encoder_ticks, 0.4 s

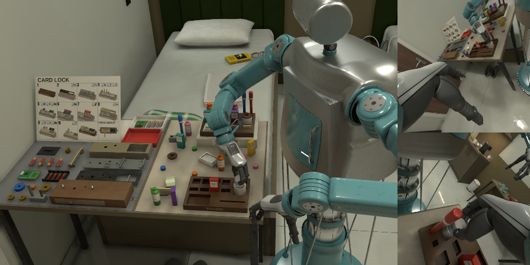R joints 37 43 -58 119 72 -66 -37, 317 -91 889, -1 1 -100, -10 100 1, 27, tips 15 25 125, 24 67 126, 7 67 125. L joints 65 87 -63 122 106 -56 -34, 376 305 1045, 0 0 -100, -47 88 0, 96, tips 15 12 123, 21 -106 124, 4 -106 125. Torso joints 361. Base. Camera 728 971 1854, -21 -80 -55, -95 31 -9
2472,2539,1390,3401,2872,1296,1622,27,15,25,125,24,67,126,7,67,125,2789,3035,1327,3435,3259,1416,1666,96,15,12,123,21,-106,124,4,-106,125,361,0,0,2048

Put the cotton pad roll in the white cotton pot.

2458,2533,1381,3375,2863,1314,1597,12,16,30,124,24,65,125,7,65,125,2789,3035,1327,3435,3259,1416,1666,96,15,12,123,21,-106,124,4,-106,125,361,0,0,2048
